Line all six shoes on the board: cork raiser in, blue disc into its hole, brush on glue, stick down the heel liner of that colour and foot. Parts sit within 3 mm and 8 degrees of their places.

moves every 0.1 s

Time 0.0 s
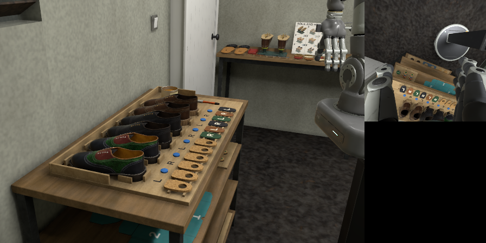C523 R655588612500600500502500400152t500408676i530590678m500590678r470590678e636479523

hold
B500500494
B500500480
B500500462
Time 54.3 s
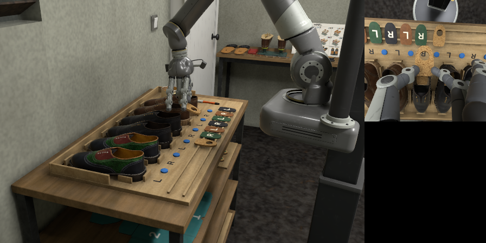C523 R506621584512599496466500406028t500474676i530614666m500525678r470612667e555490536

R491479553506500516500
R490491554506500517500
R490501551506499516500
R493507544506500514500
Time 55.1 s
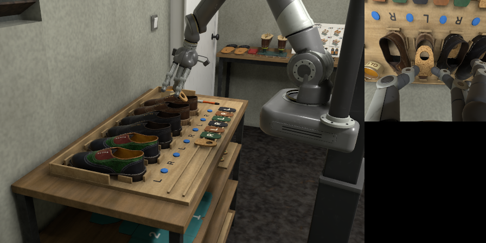C523 R499619618476597508467500406028t500474676i530612666m500525678r470612667e563490551

hold
hold
hold
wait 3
R499500499
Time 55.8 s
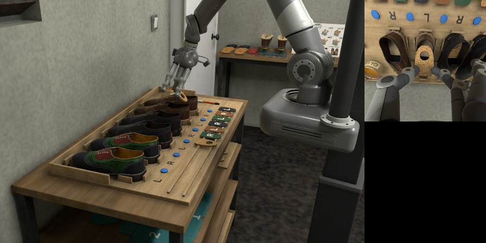C523 R499619618476597509467500406028t500474676i530612666m500525678r470612667e563490551

hold
hold
hold
R500510500
R500520500499501501500e492507507
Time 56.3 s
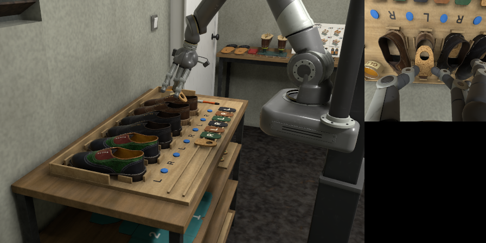C523 R499621618476597509467500406028t500474676i530612666m500525678r470612666e562491552

R500526500
R502527500
R504523499
R504518499
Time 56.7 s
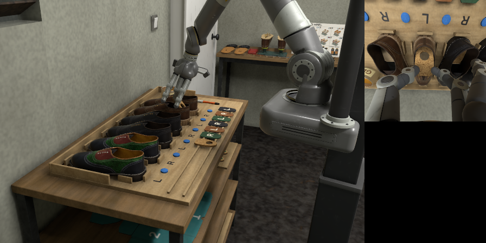C523 R499632618475596508466499406028t500474676i530612666m500525678r470612666e559495556

R503514499
R502510499
R501506499
R501504499
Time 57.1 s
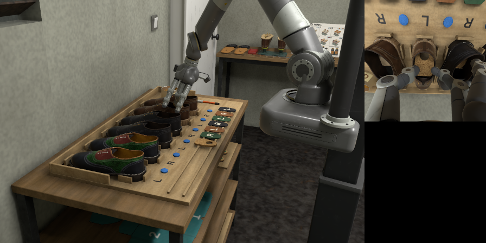C523 R500637617475596508466499406028t500474676i530612666m500525678r470612666e558497559

hold
Rt500503499m500495499
Rt500502499i500503498m500497499r500503498
Rt500499500i500508494m500500499r500508494
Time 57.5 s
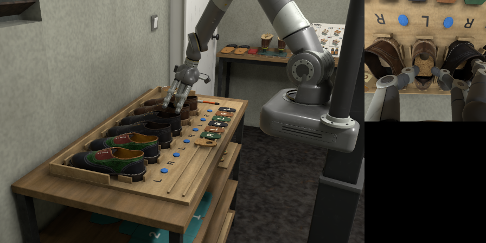C523 R501637617475596508466499406028t500473676i530613666m500525678r470614666e558497559

Rt500497500i500512491m500502500r500512491
Ri500509493m500503500
Ri500506495
Ri500502498
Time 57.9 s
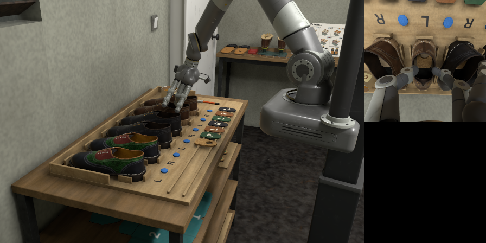C523 R501637617475596508466499406033t500471676i530624658m500527678r470624657e558497559

hold
hold
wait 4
R501489499
R502478495499500499500t500498500m500502500
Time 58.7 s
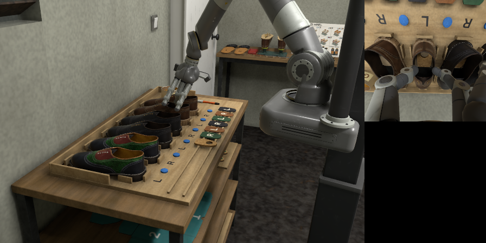C523 R501634617475596508466499406034t500471676i530624657m500527678r470625657e559496558

R506478481498500493500
R510486466495500486500
R512492454493500480500
R515497447493500477500e478502468
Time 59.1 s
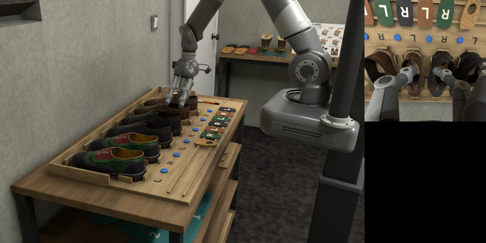C523 R506628601496600500466499406037t500469676i530624657m500529678r470625657e556492547

R516504445492499476500e474507473
R516511444492499476500
R515521446492500476500
R515527448492500477500
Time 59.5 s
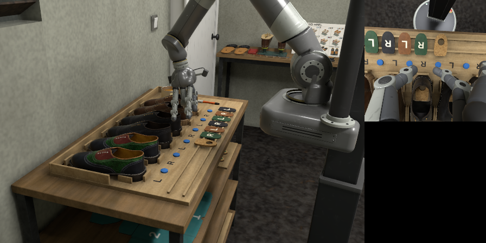C523 R513634577530595489466500406037t500469676i530624657m500529678r470625657e545497537

R514528453493500479500
R512525461494500483500
R509518472496500488500
R505511484497500493500
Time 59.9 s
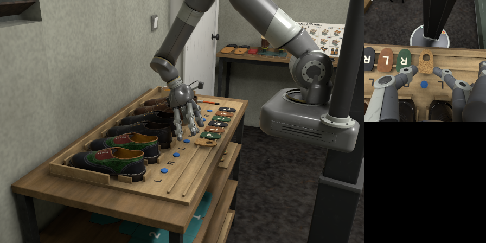C523 R518643561550585483467501406037t500469676i530624657m500529678r470625657e533507534

R503505493498500497500
hold
hold
hold
hold
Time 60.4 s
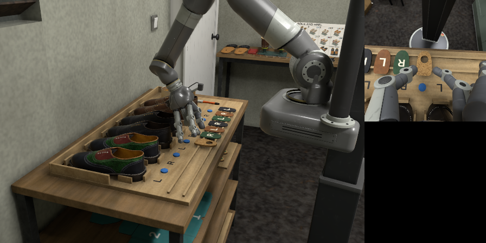C523 R519644560551584482467500406037t500469676i530624657m500529678r470625657e531509534

R499510500
R499520499e489514500
R500521499
R500517500
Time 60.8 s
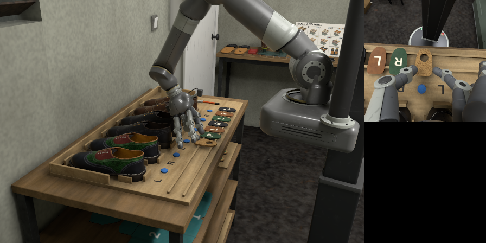C523 R519651560552584482467500406037t500469676i530624657m500529678r470625657e528513534

R500512501
R500508500
hold
R500501500
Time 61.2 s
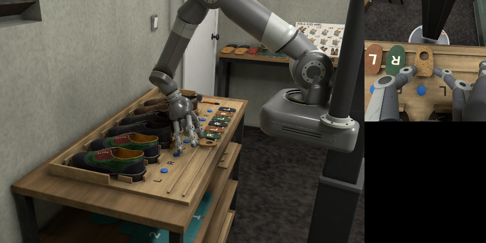C523 R518655560551584482467500406037t500469676i530624657m500529678r470625657e526516535

Rt500505500m500496500
Rt500506500m500495500
hold
Rt500506500m500495500
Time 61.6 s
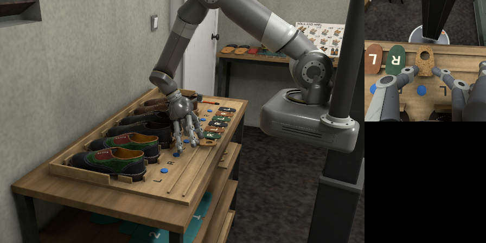C523 R518655560551584482467500406030t500473676i530624657m500526678r470625657e526516535

Rt500506500m500501500
Rt500501500m500499500
Rt500502499i500497502m500496499r500498501
Ri500495504r500497503
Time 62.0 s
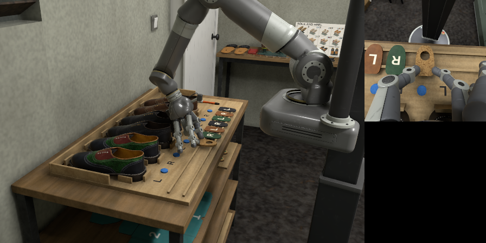C523 R518654560551584482467500406028t500475676i530624657m500526679r470624658e526516535

Rr500497503
Rr500494505
Ri500497503r500497502
Ri500497503
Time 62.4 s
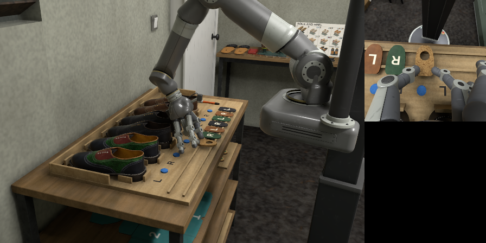C523 R518655560551584482467500406028t500475676i530620661m500526679r470616664e526516535

hold
R501500500i500497502r500505496
R501500501
hold
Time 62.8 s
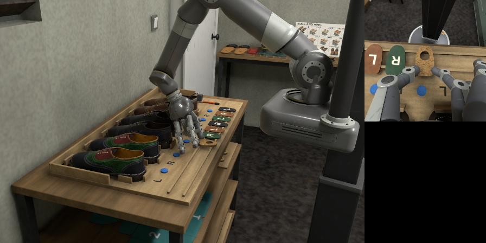C523 R519655560551584482467500406028t500475676i530616664m500526679r470616665e526516535

hold
hold
R500489501t500503499i500499501m500495498r500502498
R500478505501500501500i500498502r500501499
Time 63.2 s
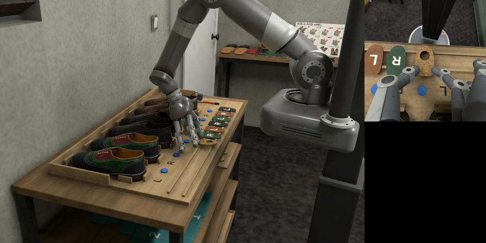C523 R519653561551584482467500406028t500475676i530615664m500526678r470617664e527515535

R499472517502500505500
R497471529502500508500i500497502
R496468543503500511500e525476508
R496465553505500513500
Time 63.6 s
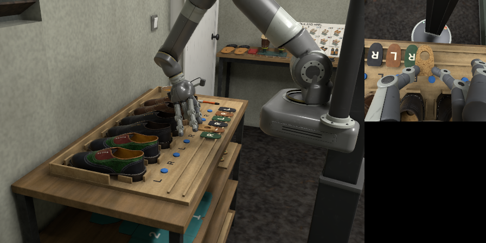C523 R517640573541590485467500406028t500475676i530612667m500526678r470615665e537504537

R495463555505500514500
R495463557505500515500
R495464557506500515500
R495465556506500515500
